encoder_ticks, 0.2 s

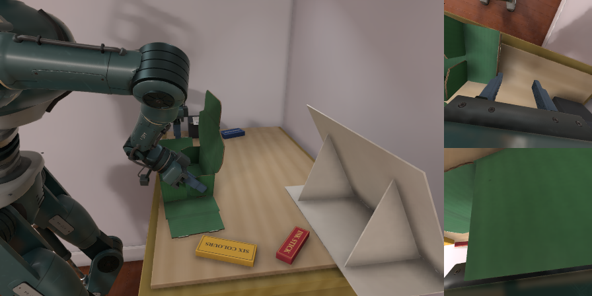R joints 87 14 -135 113 -160 77 -47, 448 -77 828, 74 -3 -68, 5 100 1, 2. L joints 56 55 -71 106 69 -87 47, 426 264 860, 1 2 -100, 3 100 2, 62. Torso joints 421. Base. Camera 322 -759 1237, 24 89 -39, 96 -27 0
3035,2209,516,3329,232,2922,1516,2,2690,2674,1236,3254,2829,1062,2582,62,421,0,0,2048

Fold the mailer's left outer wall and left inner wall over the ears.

3047,2182,467,3324,196,2905,1605,0,2715,2644,1249,3276,2850,1024,2624,62,420,0,0,2048
